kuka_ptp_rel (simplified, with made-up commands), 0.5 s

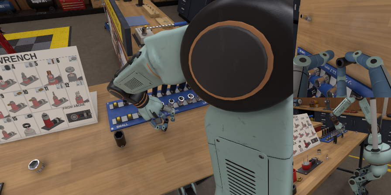R joints -22 14 114 -31 76 -28, 317 11 65, -25 -59 -77, 28 72 -64, 22, tips 0 -26 147, 15 7 146, -14 6 146. Torso joints 179. Base. Camera 53 185 565, 62 -21 -75, -32 -95 0

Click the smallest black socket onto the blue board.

PTP_REL {A1 -2.37, A2 1.20, A3 0.56, A4 -3.48, A5 1.62, A6 6.19}
GRIP(7.3)
